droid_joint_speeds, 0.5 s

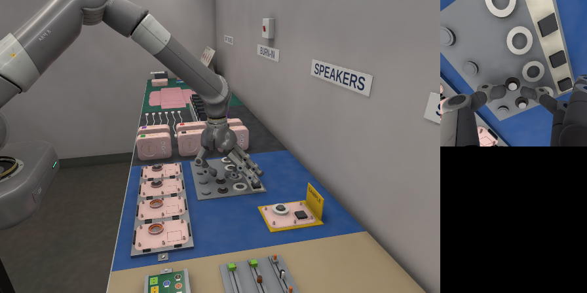R joints -43 48 -35 98 21 51 12, 617 161 827, 3 -2 -100, 83 -56 4, 25, tips 0 -26 158, 30 123 159, 0 23 160, -30 125 157. Torso joints 731. Base. Camera 419 -644 1307, 22 89 -41, 97 -25 -2

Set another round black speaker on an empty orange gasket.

[0.01, 0.04, 0.03, 0.00, 0.04, -0.05, 0.00, 0.83, 0.000, 0.000, 0.000, 0.000, 0.000, 0.000, 0.000, 0.000, 0.000, 0.000, 0.000, 0.000, 0.000, 0.000, 0.000, 0.000]
